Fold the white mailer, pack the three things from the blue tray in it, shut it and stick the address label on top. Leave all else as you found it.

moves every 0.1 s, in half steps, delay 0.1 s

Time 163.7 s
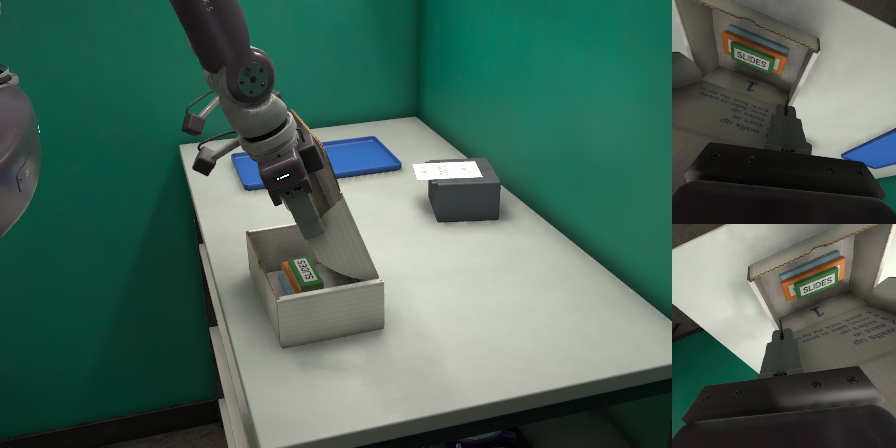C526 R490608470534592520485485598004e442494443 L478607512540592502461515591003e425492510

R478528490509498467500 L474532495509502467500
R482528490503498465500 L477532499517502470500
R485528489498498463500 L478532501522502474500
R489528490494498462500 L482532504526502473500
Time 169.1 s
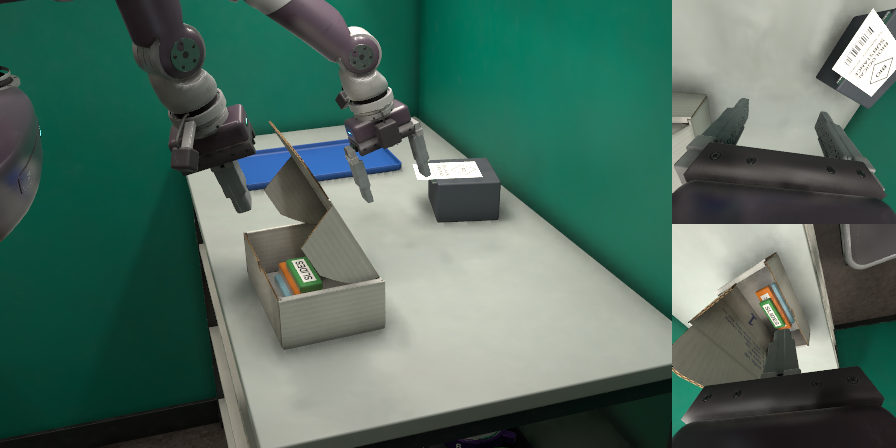C526 R468602480526593524404528498000e430485446 L522621538527596506591473532094e448530522

R502490520489476502500e500506506 L514510401496504499500e505508472
R501492517490480503500 L506512420496502501500
R500494513493486502500 L504510444497500501500
R498496506497492501500e504502506 L500506468497500501500e499524485
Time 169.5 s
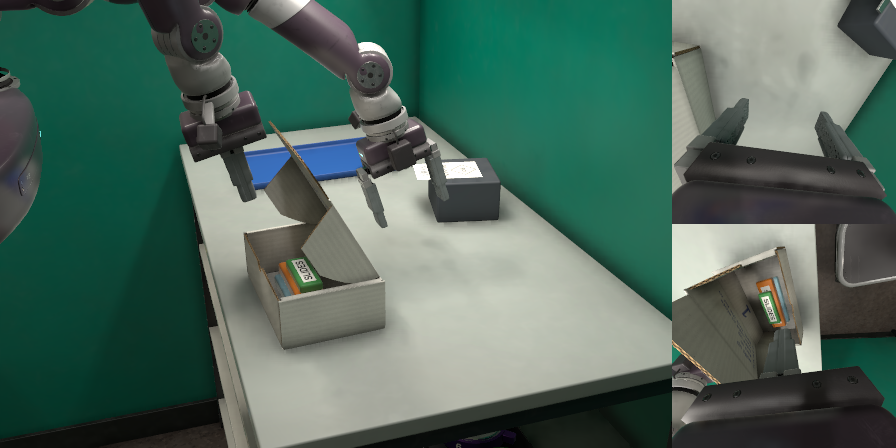C526 R469600484520596519406524477000e430485448 L527623515529596502592472528094e451532512

hold
R498498499500500500500
hold
hold
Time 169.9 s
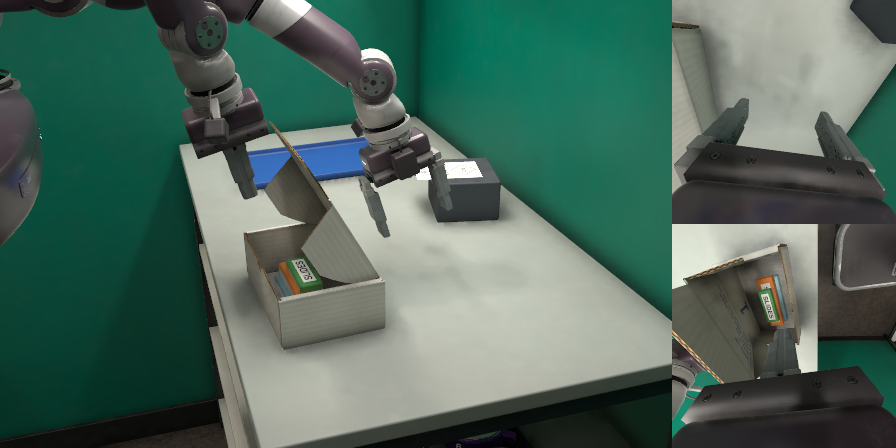C526 R469599485519596518406523473000e430485448 L527624511528596501592473528094e450535510

R511502506498498499500 L489506488499498502500
R524506510 L481514476499498504500
R537514515498498499500 L474522470498496506500
R539522515499496497500 L472526469497496508500
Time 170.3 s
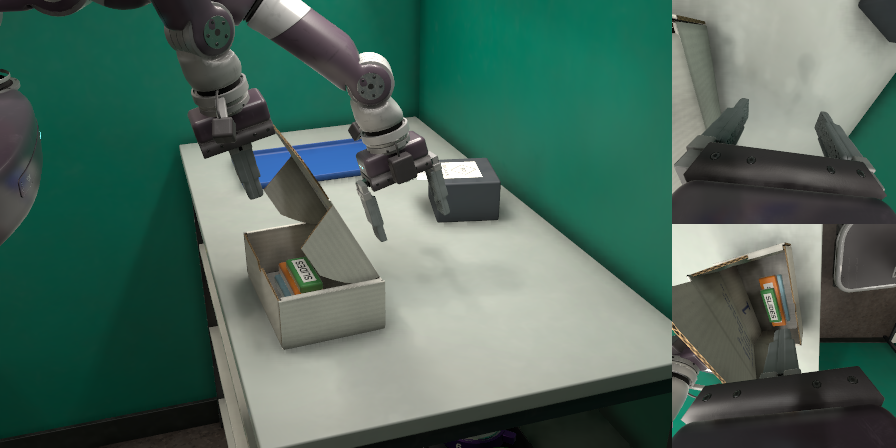C526 R471600486519597518407523472000e432487449 L525625509527596501592474529094e450535508

R518528508 L477524475498498506500
R492530499 L480520483498500506500
R468532489502500501500 L485514489
R460540488 L490510492499500502500
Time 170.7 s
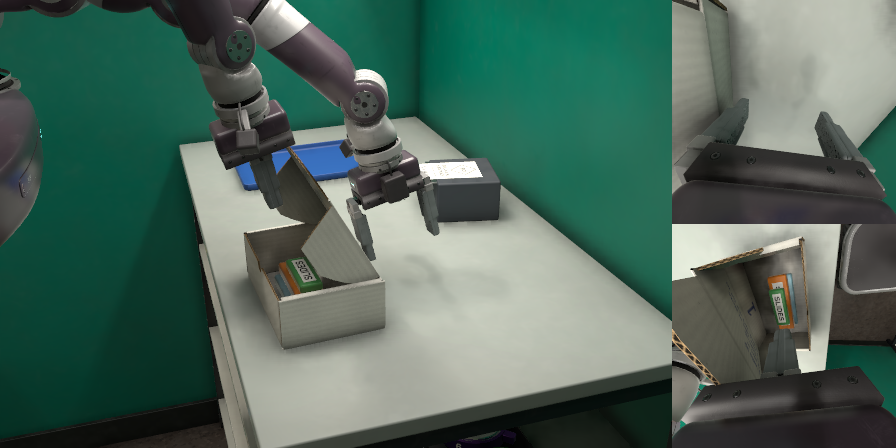C526 R476605488520596517408524471000e436491452 L521631504522598500593479531094e450536506

R465550492505500497500 L495508496
R473560497510500495500
R496570511515500488500
R516570533518500483500
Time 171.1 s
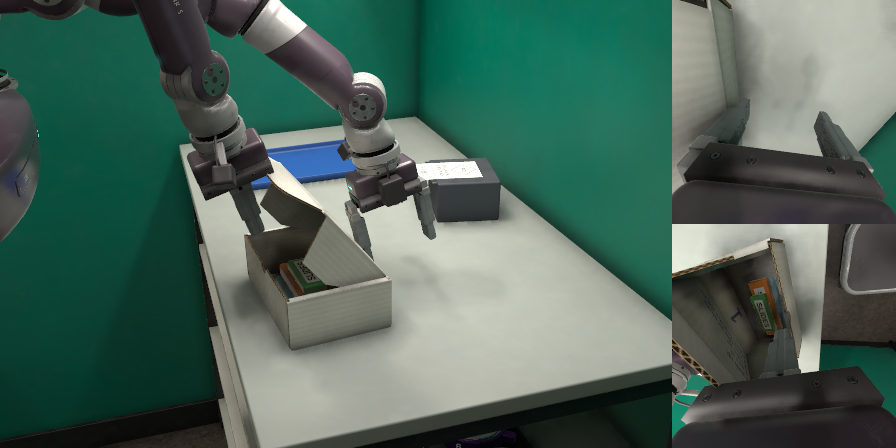C526 R470614484523595521408529472000e437496453 L520631503522598499593479532092e450538506

R535558535522498480500
R547540531523498476500
R541524522520500477500
R533514515517500482500 L494500498
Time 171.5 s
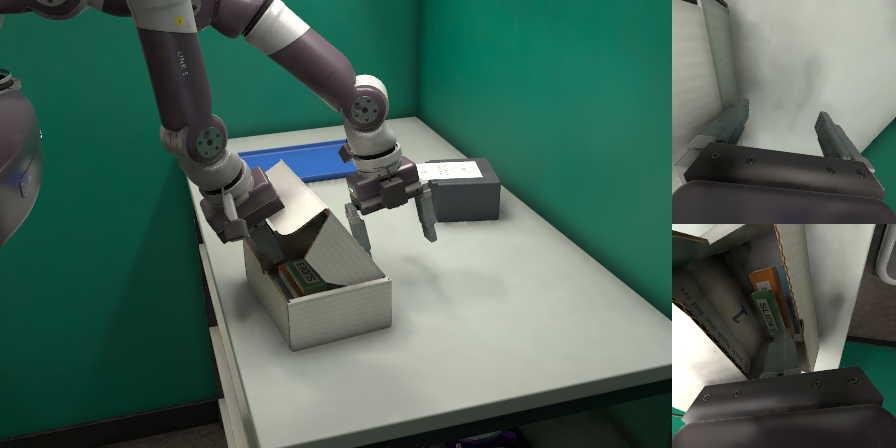C526 R477627491538586534415547477000e441510458 L520632503521598499593480532093e450538506

R520508509510500491500
R504500501503500499500
R485482489497500508500
R466464476492500512500 L496498499
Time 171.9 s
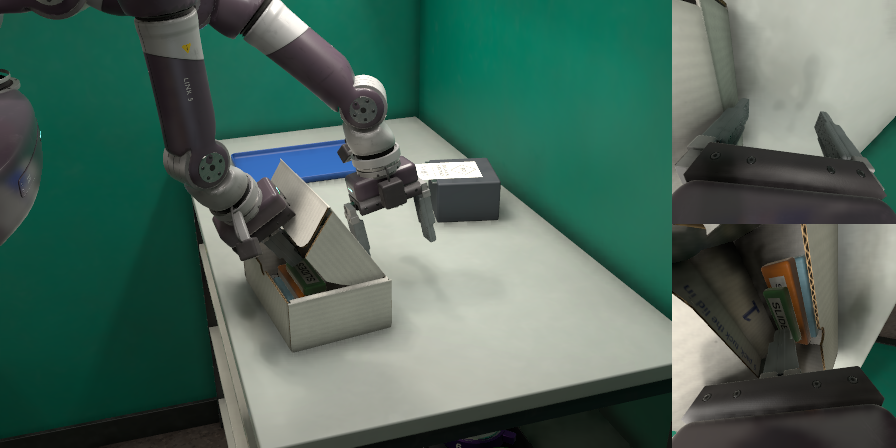C526 R482629493545580540419556481000e443515459 L520632503521598499593480532093e450537505

R450446466489500515500e467432472 L499484502
R441434461488498517500e456422462 L503466505
R446420467491498514500e454416461 L504442508e501488503
R455412476495500509500 L502430507
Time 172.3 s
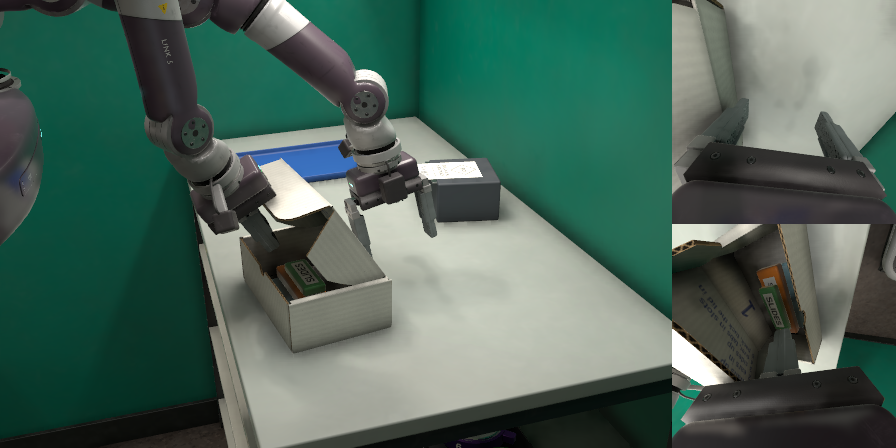C526 R474620488539585536415548478000e436502453 L520630504521598499593480532094e450535506

R465408484 L492424504500500500500
R475406492 L482424498501500503500
R498406499 L470430490501500504500
R521416507497500501500 L460440482500500506500
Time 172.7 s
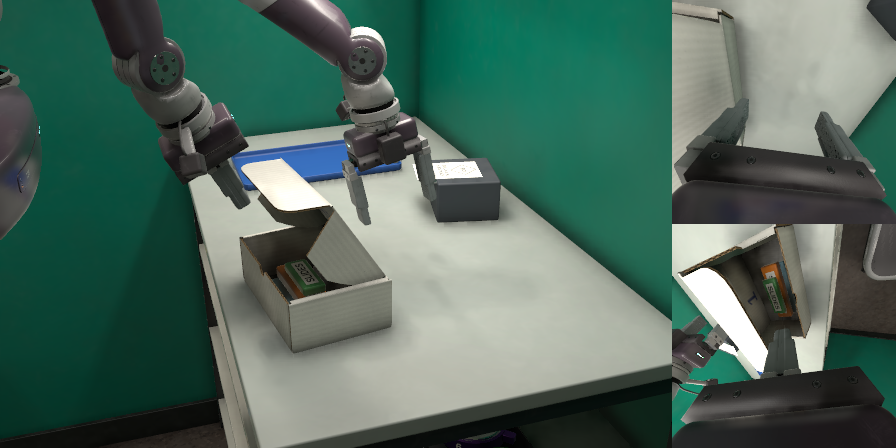C526 R466602484534588533413543476000e426485445 L520616505521598500593480531094e447524506

R534448512 L464456481
R540478513498500499500 L475472487499500504500
R527494509 L487488496
R509496503 L494496498
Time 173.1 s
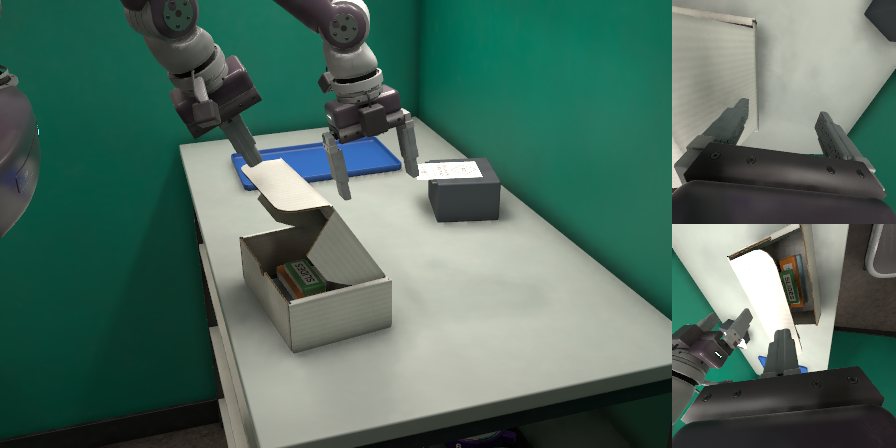C526 R472588486534588532413543476000e424480441 L512604501518598499593483532094e443513504

Re511492510 Le511486499
R497498497500500500500
Re511492510
Re511492510
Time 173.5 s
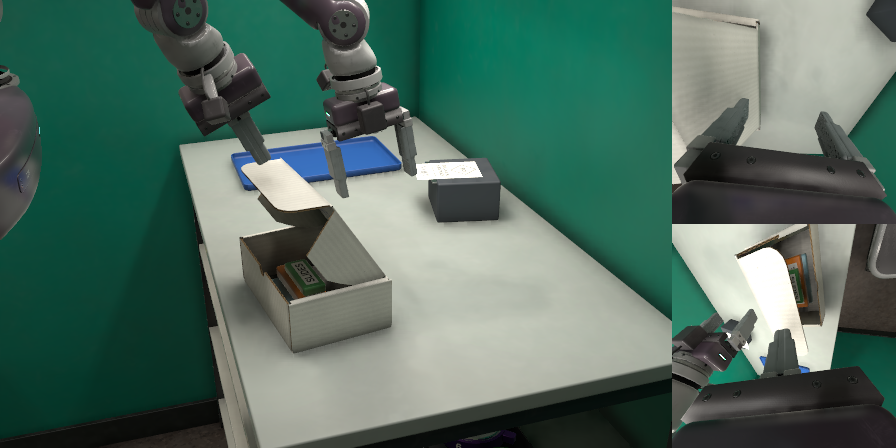C526 R474587486534588532413543476000e424480441 L512604501518598499593484532094e444510504

hold
hold
R501516496498492493500 L491502495499492504500
R506534494498486487500e524518517 L484508490497484508500
R510544491498490489500 L477512488498488506500
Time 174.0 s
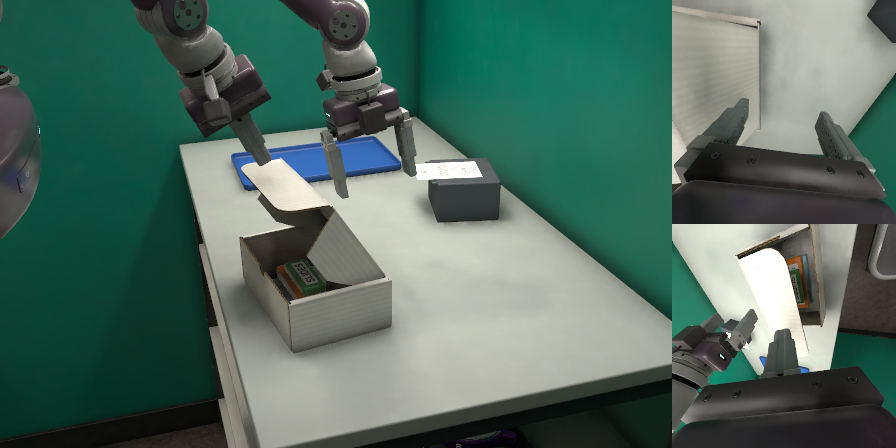C526 R474589486535588532414544473000e425480441 L511604501516599499593485534094e444510504

R510550491 L473514487
R499556491 L474514489
R487558494 L475512492
R492558497 L481512494
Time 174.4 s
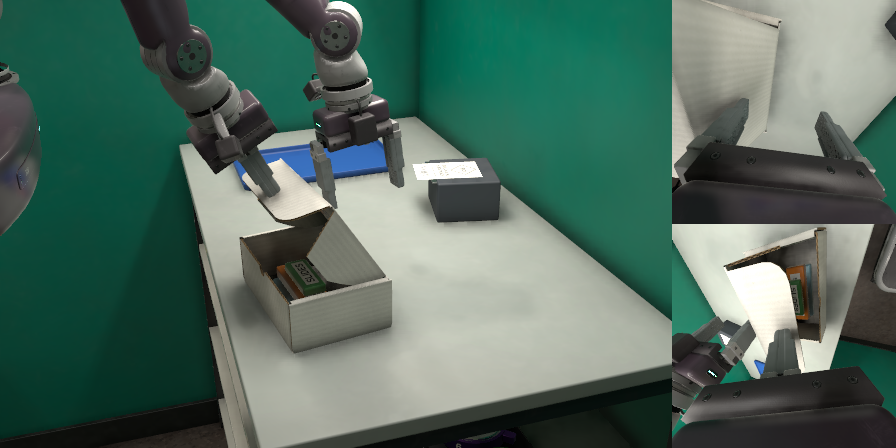C526 R476600484538587533418548469000e431487446 L507608498514599499591487539094e443509503

R500556500 L484512492
R500556500 L482516492
R498554499 L482520492
R496548499 L483520494
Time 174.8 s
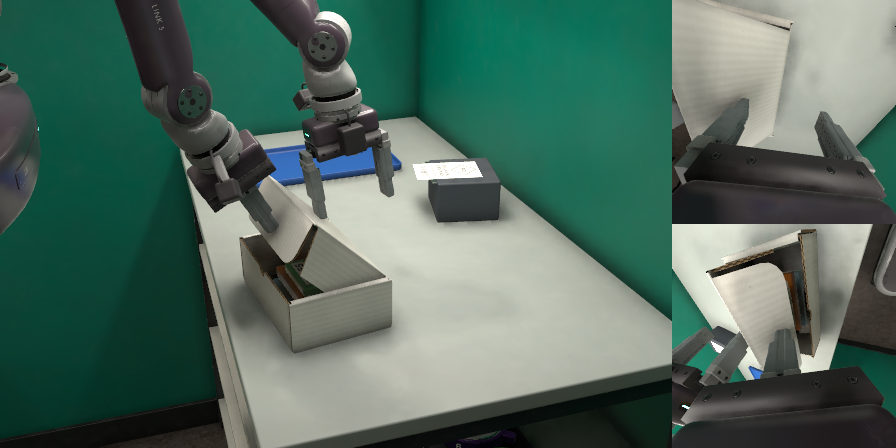C526 R475611484538587533418548469000e436497451 L504610497514599499591487539094e443509502

R496542499 L485518495
R494534498 L485518495
R492528497 L487518496
R492516497 L489516496
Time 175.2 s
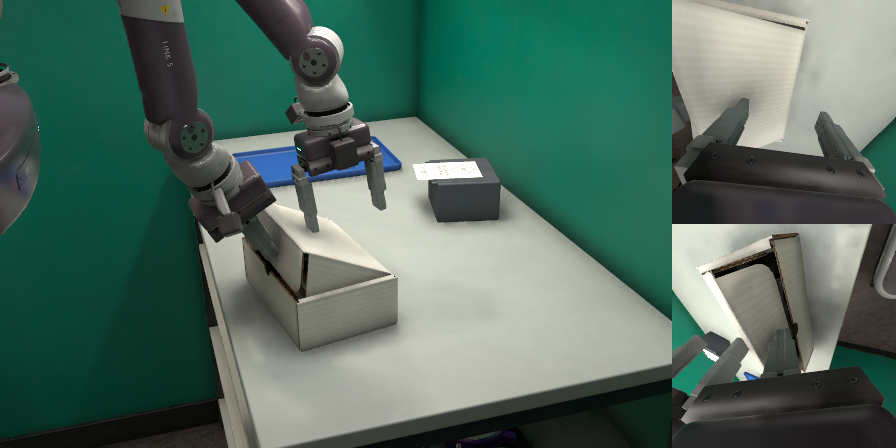C526 R474622483538587533418548469000e440505454 L500615495514599499591487539094e443510501

R492508499 L491514497
R492502499 L492510497
L494508498
R498496499
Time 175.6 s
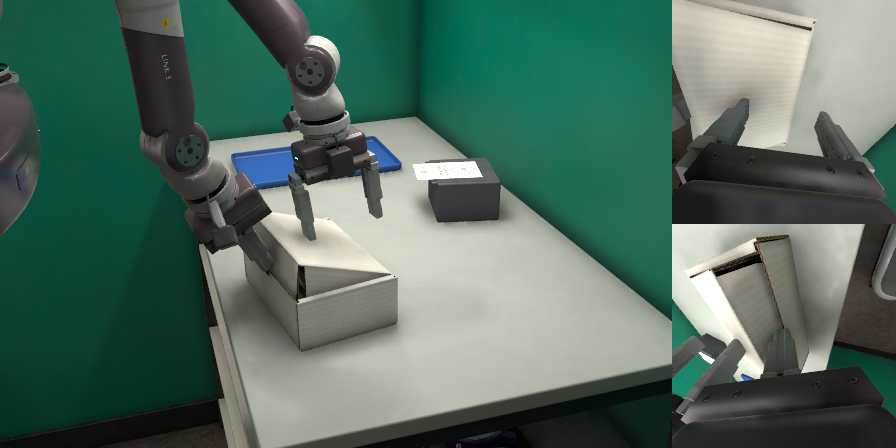C526 R473625483538587533417547469000e440507455 L499617495514599499591487539093e443512501

hold
hold
R484492490 L494508500500498500500
R473486480499500502530 L492514499498496499500
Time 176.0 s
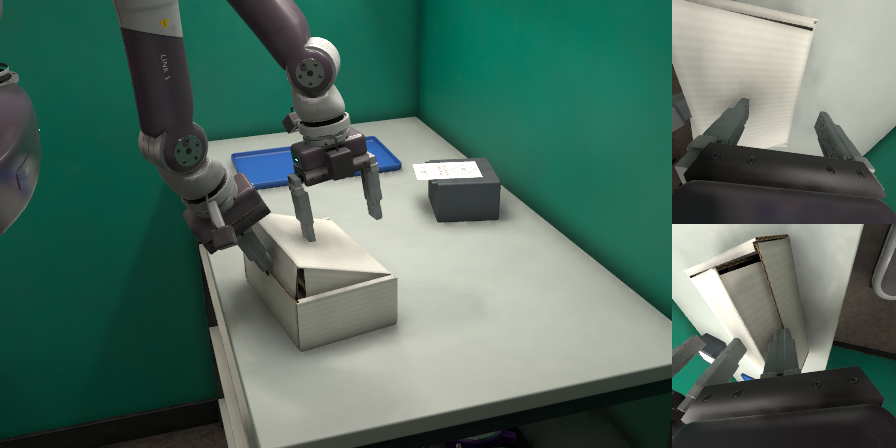C526 R472625483538587533418548469000e440507455 L499618495514599499591488539093e443512501

R474476470496498505500 L492520499
R483466463491498508500 L494522500
R492462461487500508500 L496524499
R497464465486500510500 L496524499
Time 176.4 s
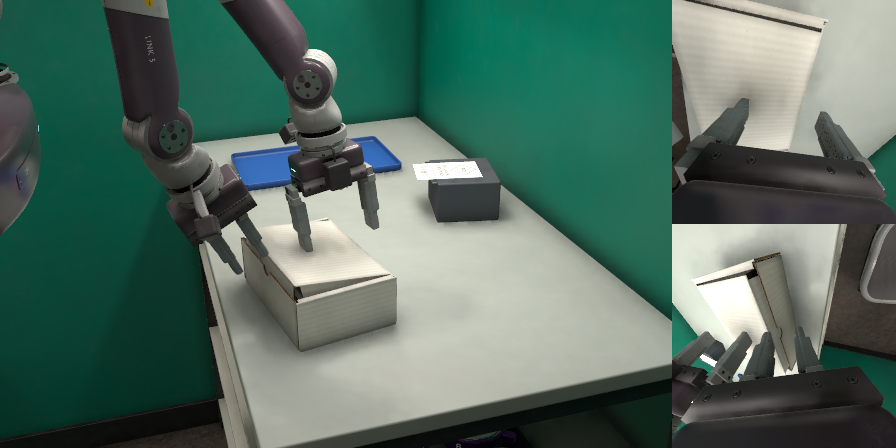C526 R468619476534589530416543467030e438501451 L498622495514599498591488540094e444514501

R501472473489500509500 L498518499
R499482483492500506500 L498510499
R499490491
hold
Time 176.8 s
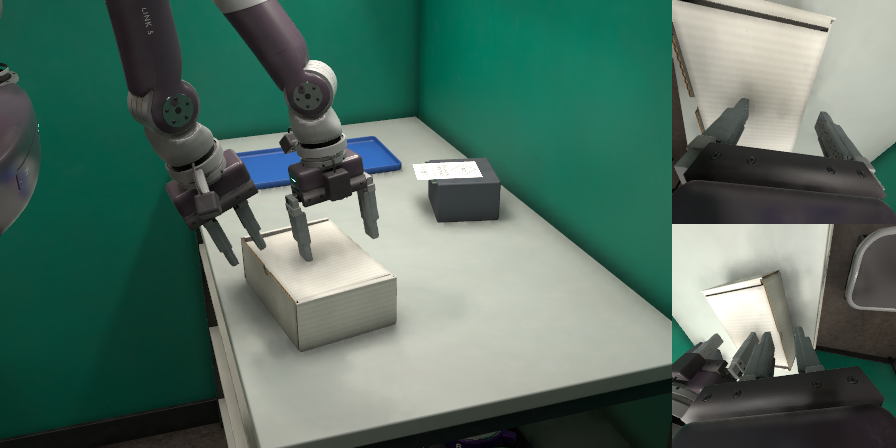C526 R468615471530593523414537464030e437494447 L498625495513599498591488540094e444517500

hold
hold
R500498500 L499488510501500496500
R502498501 L501470523501500492460
R506498502497500501500 L507454547501502484460
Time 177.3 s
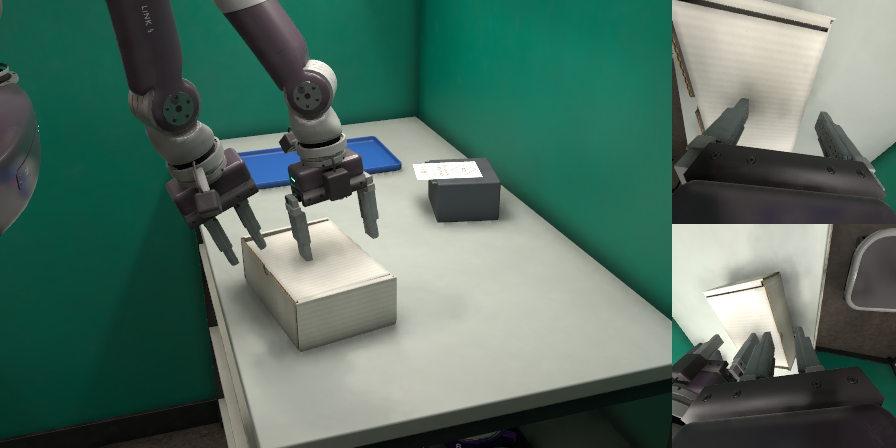C526 R468614471530593523414536464030e436494447 L498625495514599499591488540094e444516501

R508496501497500503500 L513446568503506478460
R512494502496500505500 L522458584507510473479
R516494503494500504500 L532476593512512470500
R522496503494500506500 L535488596516514472500
